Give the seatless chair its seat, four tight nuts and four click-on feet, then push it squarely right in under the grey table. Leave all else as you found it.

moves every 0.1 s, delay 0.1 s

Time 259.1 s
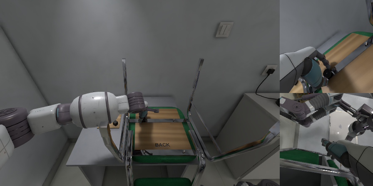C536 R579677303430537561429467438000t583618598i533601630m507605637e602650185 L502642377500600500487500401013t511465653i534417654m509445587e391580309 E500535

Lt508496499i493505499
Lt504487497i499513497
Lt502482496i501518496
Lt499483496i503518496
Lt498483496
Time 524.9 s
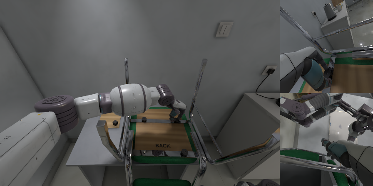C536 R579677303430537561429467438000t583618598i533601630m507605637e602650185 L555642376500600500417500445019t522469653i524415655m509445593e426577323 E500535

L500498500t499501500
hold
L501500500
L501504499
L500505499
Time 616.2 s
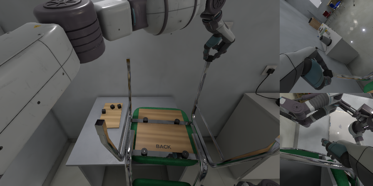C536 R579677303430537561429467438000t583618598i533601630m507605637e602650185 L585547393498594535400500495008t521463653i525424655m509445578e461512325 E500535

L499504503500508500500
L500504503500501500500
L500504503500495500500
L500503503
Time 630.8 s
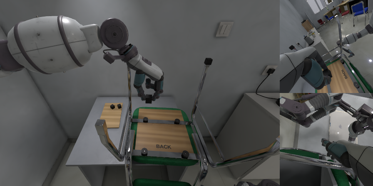C536 R579677303430537561429467438000t583618598i533601630m507605637e602649185 L509571340500600500400500500007t521461652i524422654m509445579e377533307 E500535

L541477470500501499500e528478514
L540478469
L540476469499501500500
L540477469499501500500
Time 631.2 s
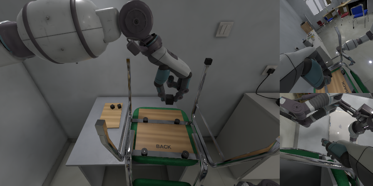C536 R579677303430537561429467438000t583618598i533601630m507605637e602650185 L526561328500600500400500501007t521461652i524422654m509445579e389524313 E500535

L541477469e537475511
L541477469500501499500e538474509
L541476468e538473507
L541477469
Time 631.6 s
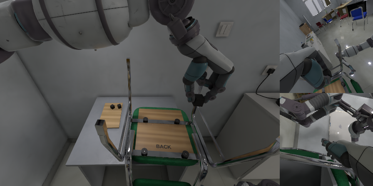C536 R579677303430537561429467438000t583618598i533601630m507605637e602650185 L544552315500600500400500502007t521461652i524422654m509445579e404513318 E500535

L541477469500501499500
L540478469e542475502
L540477469500501500500e542472499
L540477469
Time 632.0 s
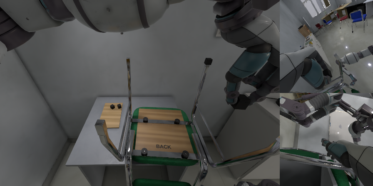C536 R579677303430537561429467438000t583618598i533601630m507605637e602650185 L561542302500600500400500503007t521461652i524422654m509445579e421503320 E500535

L537482472500501499500
L531488477500501499500
L521495485
L512500491
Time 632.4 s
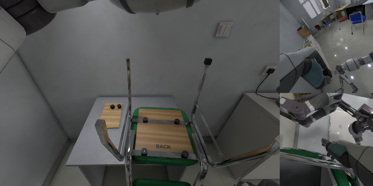C536 R579677303430537561429467438000t583618598i533601630m507605637e602650185 L575535292500600500400500505007t521461652i524422654m509445579e438494319 E500535

Le504496498
L500500499
L499500500
hold
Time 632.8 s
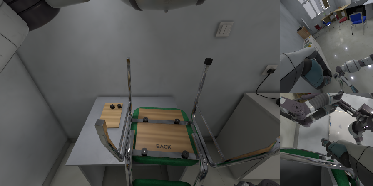C536 R579677303430537561429467438000t583618598i533601630m507605637e602650185 L577535290500600500400500504007t521461652i524422654m509445579e441492318 E500535

hold
hold
L500501499
L500503498500499500500
L501504497
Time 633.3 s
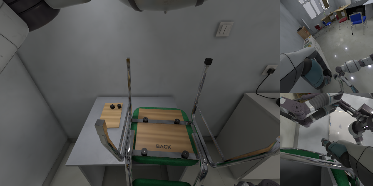C536 R579677303430537561429467438000t583618598i533601630m507605637e602649185 L577536290500600500400500504007t521461652i524422654m509445579e441492318 E500535

L501505496500499500500
L501505496500499500500
L500505497500498500500
L500505497
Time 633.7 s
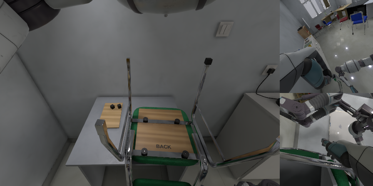C536 R579677303430537561429467438000t583618598i533601630m507605637e602650185 L578537288500600500400500503007t521461652i524422654m509445579e441492318 E500535

L501505496500499500500
L501505496500499500500
L501504497
L500505498500499500500
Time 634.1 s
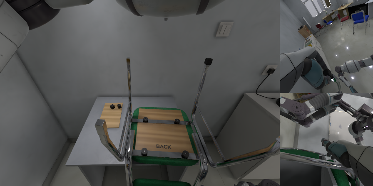C536 R579677303430537561429467438000t583618598i533601630m507605637e602650185 L578540287500600500400500501007t521461652i524422654m509445579e442492318 E500535

L500505498
L500506499t505474491m500499500
L500506500
L500506501
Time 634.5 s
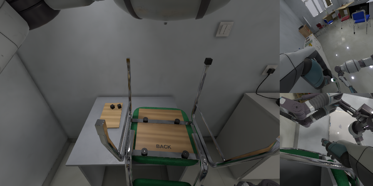C536 R579677303430537561429467438000t583618598i533601630m507605637e602650185 L578542286500600500400500500007t521461652i524422654m509445579e442492318 E500535

L500506501
L500506500
L500506500
L500506500
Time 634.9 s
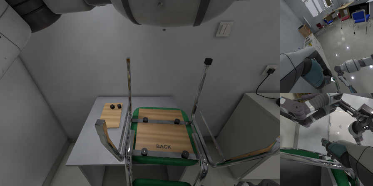C536 R579677303430537561429467438000t583618598i533601630m507605637e602649185 L578544286500600500400500500008t522461652i524422654m509444579e442493319 E500535

L500506500e500498499
L500506500e500498499
L500506500
L500507500
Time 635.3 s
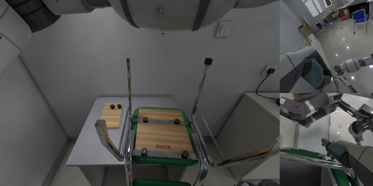C536 R579677303430537561429467438000t583618598i533601630m507605637e602650185 L578546286500600500400500500008t522461652i524422654m509444579e442493319 E500535

L500506500
L500506500
L500506499
L499506500
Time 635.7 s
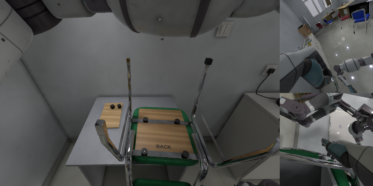C536 R579677303430537561429467438000t583618598i533601630m507605637e602650185 L578549286500600500400500500008t522461652i524422654m509444579e442494319 E500535

L499506500
L500506500
L500506500
L500509500
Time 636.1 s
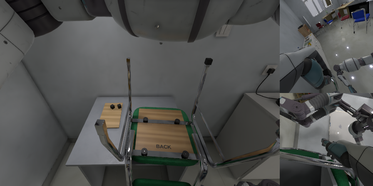C536 R579677303430537561429467438000t583618598i533601630m507605637e602650185 L578551286500600500400500500007t522461652i524422654m509444579e442495320 E500535

L500500500
Lt502474491
L501501501
hold
